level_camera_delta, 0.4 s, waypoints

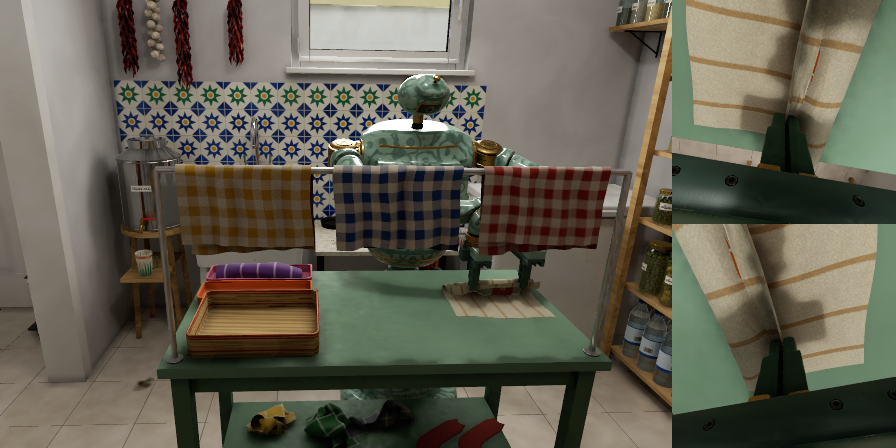R 390 550 1193, -1 100 0, 4 0 -100, 2. L 535 546 1206, 0 100 1, -5 -1 100, 2. Base. Camera 596, 0 30 95, 100 -2 0

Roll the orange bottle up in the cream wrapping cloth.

R499500497500500500514 L500500497500500499514 B500500500
